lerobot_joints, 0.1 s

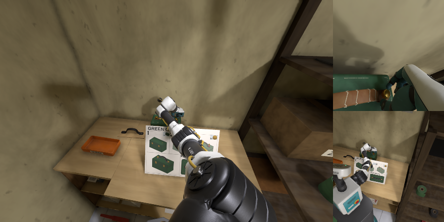R joints 35 41 42 -3 -74 76, 409 -716 946, 1 0 -100, -15 -99 0, 13, tips 15 27 124, 15 68 125, 7 42 71, -10 41 63, -22 40 58. Torso joints 451. Base. Head -54 37. Camera 43 -77 1568, 46 -65 -60, -81 -58 0
{"j1.pos": 34.6, "j2.pos": 41.3, "j3.pos": 42.2, "j4.pos": -2.8, "j5.pos": -73.7, "j6.pos": 76.0, "grip.pos": 14, "thumb_x.pos": 14.8, "thumb_y.pos": 26.6, "thumb_z.pos": 123.9, "index_x.pos": 14.8, "index_y.pos": 67.5, "index_z.pos": 125.2, "middle_x.pos": 6.8, "middle_y.pos": 42.2, "middle_z.pos": 70.8, "ring_x.pos": -9.8, "ring_y.pos": 40.9, "ring_z.pos": 63.0, "little_x.pos": -21.6, "little_y.pos": 39.9, "little_z.pos": 57.6, "t1.pos": 451.3, "forward.pos": 0.0, "left.pos": 0.0, "turn_left.pos": 0.0, "pan.pos": -54.5, "tilt.pos": 36.7}

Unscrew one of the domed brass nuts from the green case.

{"j1.pos": 45.2, "j2.pos": 38.6, "j3.pos": 27.4, "j4.pos": -10.9, "j5.pos": -73.5, "j6.pos": 83.6, "grip.pos": 14, "thumb_x.pos": 14.9, "thumb_y.pos": 27.1, "thumb_z.pos": 123.9, "index_x.pos": 15.2, "index_y.pos": 66.5, "index_z.pos": 125.1, "middle_x.pos": 6.8, "middle_y.pos": 42.3, "middle_z.pos": 72.7, "ring_x.pos": -9.8, "ring_y.pos": 40.9, "ring_z.pos": 65.0, "little_x.pos": -21.2, "little_y.pos": 39.7, "little_z.pos": 58.6, "t1.pos": 451.4, "forward.pos": -0.1, "left.pos": 0.0, "turn_left.pos": 0.0, "pan.pos": -54.5, "tilt.pos": 36.7}
